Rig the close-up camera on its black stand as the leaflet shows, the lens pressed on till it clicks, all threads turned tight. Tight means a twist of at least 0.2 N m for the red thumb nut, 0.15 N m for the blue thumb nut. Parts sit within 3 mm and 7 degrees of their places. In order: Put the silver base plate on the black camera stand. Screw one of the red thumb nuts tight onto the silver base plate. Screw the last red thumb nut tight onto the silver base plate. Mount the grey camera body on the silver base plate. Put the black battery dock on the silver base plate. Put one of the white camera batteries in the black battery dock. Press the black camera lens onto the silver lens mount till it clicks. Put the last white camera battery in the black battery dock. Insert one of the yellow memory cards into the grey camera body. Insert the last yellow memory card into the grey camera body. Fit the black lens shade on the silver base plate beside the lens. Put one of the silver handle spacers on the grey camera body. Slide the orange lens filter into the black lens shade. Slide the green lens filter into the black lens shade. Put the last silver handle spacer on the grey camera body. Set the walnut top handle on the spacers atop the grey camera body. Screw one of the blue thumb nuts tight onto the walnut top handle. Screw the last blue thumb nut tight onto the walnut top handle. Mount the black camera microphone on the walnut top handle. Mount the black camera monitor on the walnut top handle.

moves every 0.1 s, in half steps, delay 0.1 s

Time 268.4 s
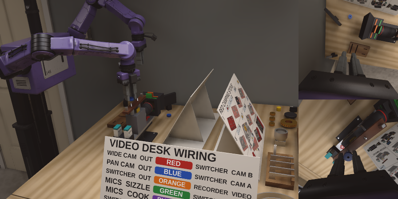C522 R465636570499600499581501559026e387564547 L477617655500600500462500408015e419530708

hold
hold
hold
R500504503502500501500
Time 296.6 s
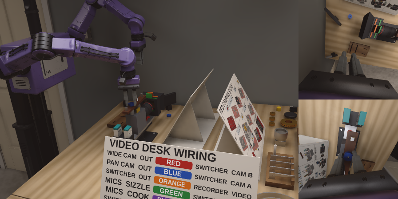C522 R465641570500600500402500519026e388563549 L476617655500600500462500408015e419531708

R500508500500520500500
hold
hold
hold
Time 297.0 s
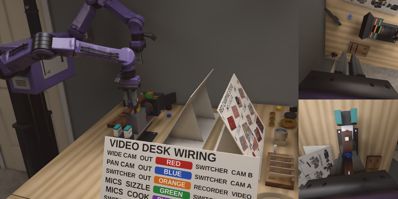C522 R465641570500600500404500528026e388563549 L476617655500600500462500408015e419531708

R500508500500530500500
R500508500500556500500
R500508500500556500500
hold
hold
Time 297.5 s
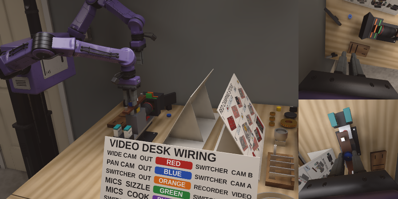C522 R465641570500600500412500548026e388562549 L476617655500600500462500408015e419531708

hold
hold
R500508500500524500500
R500508500500544500500
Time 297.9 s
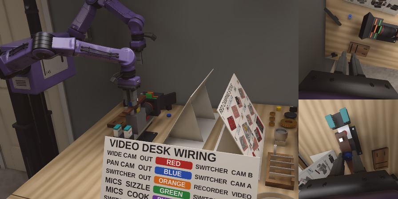C522 R465641570500600500416500554026e388562549 L476617655500600500462500408015e419531708

R500508500500544500500
hold
hold
hold
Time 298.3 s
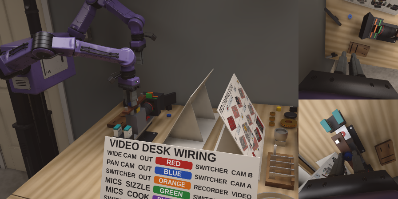C522 R465641570500600500427500568026e388562549 L476617655500600500462500408015e419531708

hold
R500508500499526502500
R500508500499544502500
R500508500500544500500
R500508500500528500500
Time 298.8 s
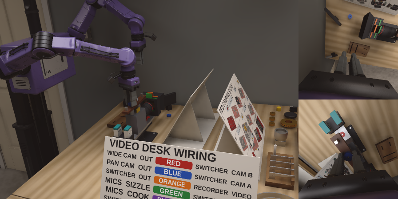C522 R465641570500600499434500575026e388562550 L476617655500600500462500408015e419531708

hold
hold
hold
R500506500500524500500
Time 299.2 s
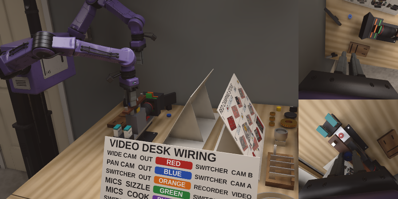C522 R465641570500600499444501583026e388562550 L476617655500600500462500408015e419531708

R500506500500542500500
R500506500500542500500
hold
hold
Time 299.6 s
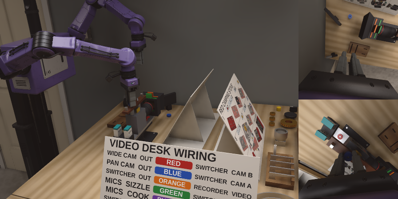C522 R465642570500600499460501592025e388562550 L476617655500600500462500408015e419531708

R500506500500502500500
hold
hold
hold
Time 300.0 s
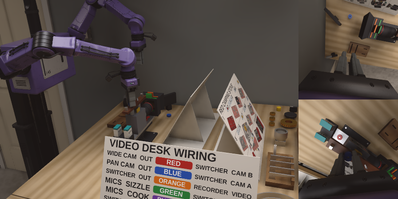C522 R465642570500600499463501593025e388562550 L476617655500600500462500408015e419531708

R497506500500498500514 L510494497500492500536
R497502500e501492506 L519496495500482500500
R500482500e498486506 L536526490500466500500
R498456496 L547564486500452500500
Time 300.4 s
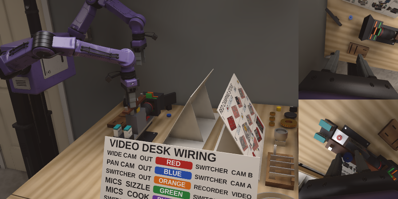C522 R465642570500600499462501593039e388561550 L479617654500600500470500405051e421531706

R473444479500500500500 L556596483500444500500e555540442
R444450459 L560608481500440500500e561552438
R414466438 L560612481500438500500e561560438
R398480426 L559612480500438500500e560568443
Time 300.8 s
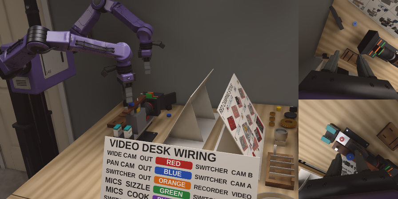C522 R460634566500600499462501593039e383556547 L487632651499600500498500400051e428536698

R389490421 L559612480498438499500e557576443
R389494421 L560614481500438497500
R389494421 L562614482500438497500
R391494422 L562614482500440497500e549604462
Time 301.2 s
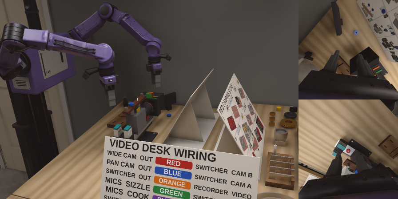C522 R442632554501600499463501593039e367550535 L497650648499600500533501406051e437549688

R389494421 L561612484500440497500
R387494420 L558610484500442497500
R387494420 L548602487500450497500
R389496421 L537590488498462499500
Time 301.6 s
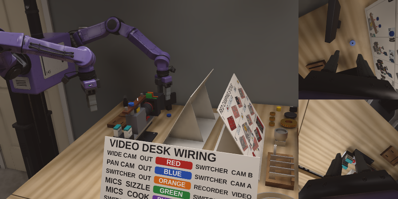C522 R422631539501600500462501593039e343549523 L508671645499600501565501424051e446572680

R395498426 L522574492498476499500e512584491
R404504435 L511558496
R427520451 L504538501
R451536469
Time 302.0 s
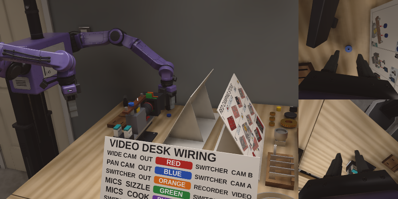C522 R407631529501600500462500593039e328553520 L511681644499600500573501431051e447582678

R475534483
hold
hold
hold
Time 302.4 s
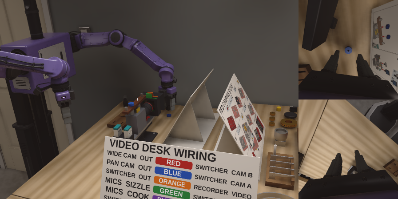C522 R403635526500600500462500593039e322557518 L511682644499600500573500432051e448584678

hold
L502518501501500498500
L502536501
L502552501
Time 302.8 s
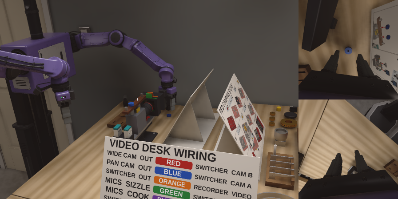C522 R402635526500600499462500593039e322557518 L511683644500600500573500432051e448585678

L502554501
L500546500
L500534500
L500518500
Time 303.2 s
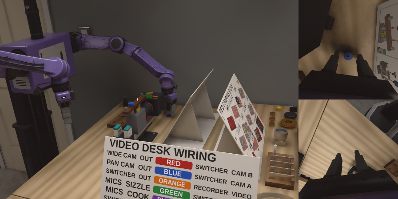C522 R403635526500600499462500593039e322557518 L511692644500600500573500431051e447593677

hold
hold
hold
L500500500500500500460
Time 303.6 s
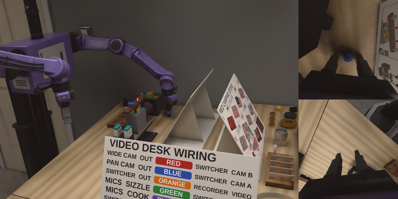C522 R402635526500600499462500593039e322557518 L511694644500600500573500431051e447595676

L500500500500500500460
L500500500500500500464
hold
L500496500
L500474500
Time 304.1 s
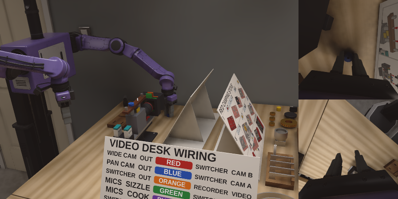C522 R402635526500600499462500593039e323557518 L511694644500600500573500431026e447595676

L500446500
L500410500
L499384502
L499366502e492392517
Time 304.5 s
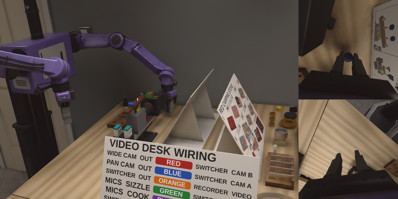C522 R403635526500600499462500593039e323557518 L511684644501600500573500432026e448588678

L497360500e486396515
L497358498e481404511
L495360494502496501500e477414510
L484366478502488501500e473420499
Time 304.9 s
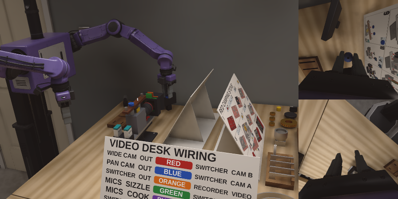C522 R402635526500600499462500593039e323557518 L511659643501600500573499432026e445567681

L472378458500478500500e467426487
Re502494504 L453400430499466502500e463436469
L439424409499454502500
L430448395500446503500
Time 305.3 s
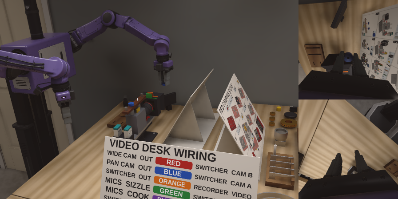C522 R402635526500600499462500593039e323557518 L506642636501600500581499442026e441557680

L426464387502442501500
L424474385500442500500e470484444
L424476385500442500500
L424476385499442502500
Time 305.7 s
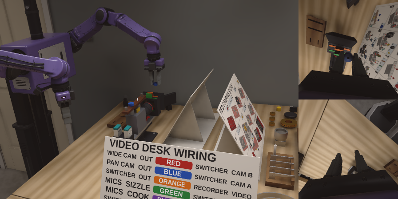C522 R402635526500600499462500593039e323556518 L494636618501600501596500471026e434552670

L424474385499442502500e472504445
L424476385499442502500e480514451
L425478388500442500500e485522458
L433488400500448500500
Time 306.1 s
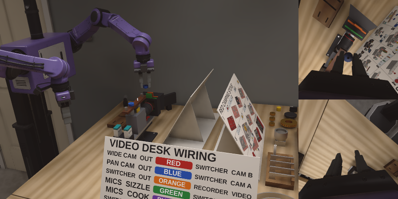C522 R402635526500600499462500593039e323556518 L479631596500600501600500509026e429553659

L445502417498456499500
L465524447497472500500e500528474
L484536472e509526489
L496532492e513520500
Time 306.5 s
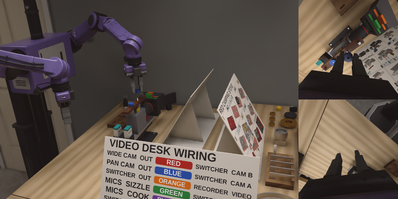C522 R402635526500600499462500593039e323556518 L472633585500600500596500529026e428558654

L500518500e508510499
L500506503500500500500
L499500502
hold
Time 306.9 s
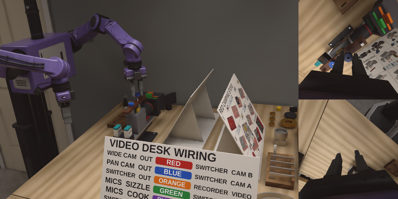C522 R402635526500600499462500593039e323556518 L472636585500600500596500529026e429559654

hold
L502508501
L500514503
L500520503
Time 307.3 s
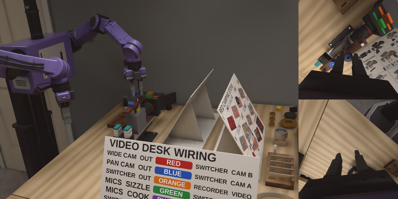C522 R402635526500600499462500593039e323556518 L472636585500600500596500529026e429559654

L499520502
L500520500
L500516500
L500510500
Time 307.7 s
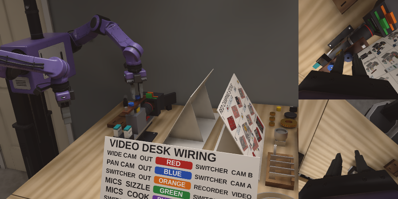C522 R402635526500600499462500593039e323556518 L472640586500600500596500529026e429560654

hold
L500502500
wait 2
L500502500500546500500
L500502500500592500500
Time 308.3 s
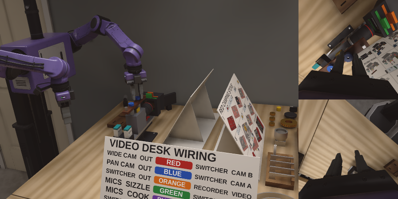C522 R402635526500600499462500593039e323556518 L472640586500600500596500529026e429561654

L500502500500632500500
L500502500500644500500
L500502500500646500500
L500502500500646500500
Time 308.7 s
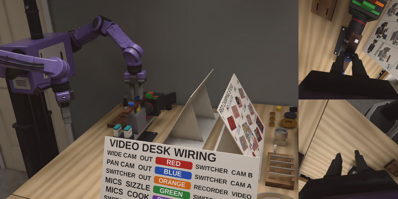C522 R402635526500600499462500593039e323556518 L472640586500600500591500460026e432563656

L500502500500646500500e508506506
L500502500499646502500
L500502500499646502500
L500502500500646500500
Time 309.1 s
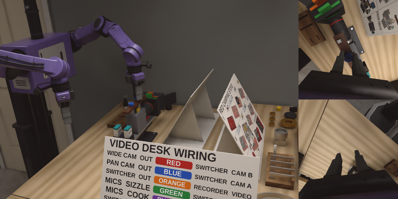C522 R402635526500600499462500593039e323556518 L472640586500600500531500405026e433564657

L500502500500646500500
L499502502500646500500
L499502502500646500500
L499502502500646500500e505504504
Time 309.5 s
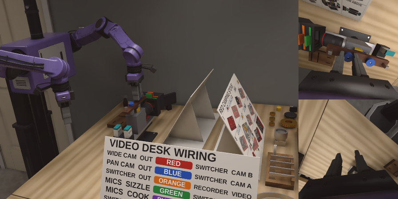C522 R402635526500600499462500593039e323556518 L472640585500600500450500413026e435565658

L499502502500646500500
L499502502500646500500
L499502502500646500500
L499502502502646501500
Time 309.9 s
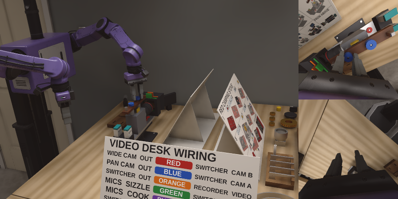C522 R402636526500600500462500593039e323556518 L472640585500600500402500480026e436566659

L499502502502646501500
L500500500500646500500
L500500500500644500500
L500500500500644500500e500502500
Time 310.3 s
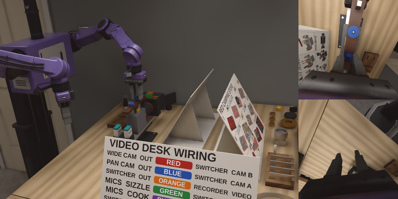C522 R402635526500600499462500593039e323556518 L472641585500600500419500559026e437568660

L500502500500644500500
L500502500500646500500
L500502500500646500500
L500502500500638500500
